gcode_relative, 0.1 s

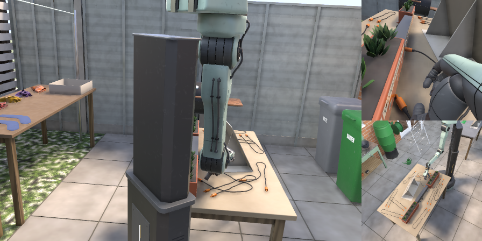R 424 419 32, -24 32 -92, 81 59 0, 22, tips 22 28 129, 22 85 130, 8 53 89, -13 48 79. Base. Camera -527 -732 803, 52 80 -30, 84 -53 5

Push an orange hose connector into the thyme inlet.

G91 G1 X-4.7 Y7.2 Z-0.7 A1.1 B1.3 C3.6 S22.5
